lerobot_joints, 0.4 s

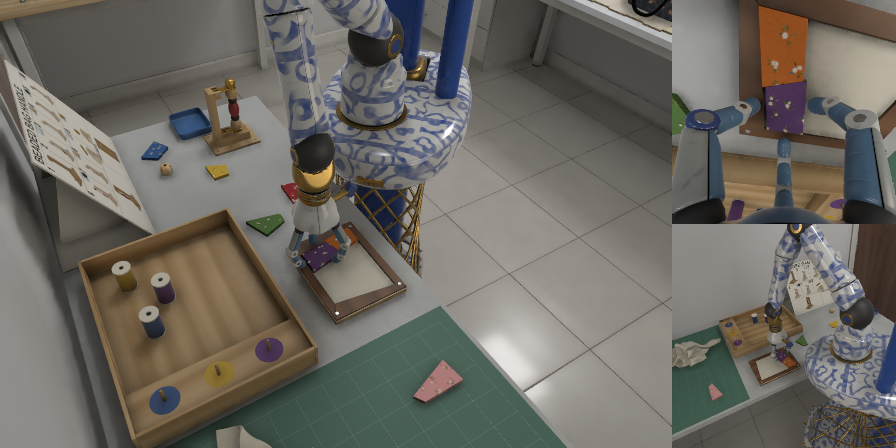R joints 29 38 26 133 -53 19 16, 385 -32 33, 0 0 -100, 89 46 0, 62, tips 0 -39 147, 34 20 147, -34 19 147. Torso joints 579. Base. Camera 1060 195 808, -69 -19 -70, -27 96 0
{"j1.pos": 28.9, "j2.pos": 38.3, "j3.pos": 25.5, "j4.pos": 132.8, "j5.pos": -53.5, "j6.pos": 19.3, "j7.pos": 16.2, "grip.pos": 44, "thumb_x.pos": 0.0, "thumb_y.pos": -39.1, "thumb_z.pos": 146.9, "index_x.pos": 33.9, "index_y.pos": 19.6, "index_z.pos": 147.0, "middle_x.pos": -33.5, "middle_y.pos": 19.5, "middle_z.pos": 146.8, "t1.pos": 578.8, "forward.pos": 0.0, "left.pos": 0.0, "turn_left.pos": 0.0}

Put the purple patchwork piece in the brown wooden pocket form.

{"j1.pos": 19.5, "j2.pos": 37.1, "j3.pos": 18.6, "j4.pos": 133.6, "j5.pos": -58.0, "j6.pos": 19.1, "j7.pos": 24.6, "grip.pos": 44, "thumb_x.pos": 0.0, "thumb_y.pos": -39.2, "thumb_z.pos": 146.9, "index_x.pos": 34.0, "index_y.pos": 19.9, "index_z.pos": 147.0, "middle_x.pos": -32.9, "middle_y.pos": 19.3, "middle_z.pos": 146.8, "t1.pos": 578.8, "forward.pos": 0.0, "left.pos": 0.0, "turn_left.pos": 0.0}
